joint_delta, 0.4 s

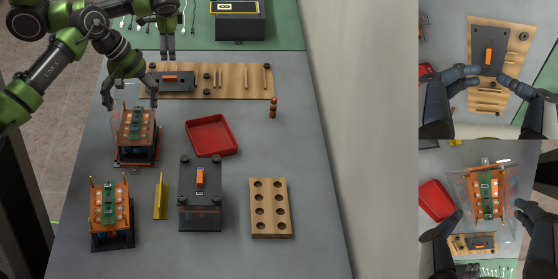R joints -63 -7 118 -32 -85 -131, 301 82 153, 1 0 -100, -99 -17 -1, 90, tips 0 -54 146, 12 53 147, -12 53 146. L joints 14 -17 121 -40 -99 -101, 326 356 117, 0 0 -100, -21 98 0, 25, tips 0 21 129, 12 -20 131, -12 -20 131. Torso joints 783. Base. Camera 685 -898 1004, -14 71 -69, 98 19 0

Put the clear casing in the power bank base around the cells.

R500488432495566542485t500508500i500494500m500492500 L500500500500500500499t500500500i500500500m500500500 B500500500
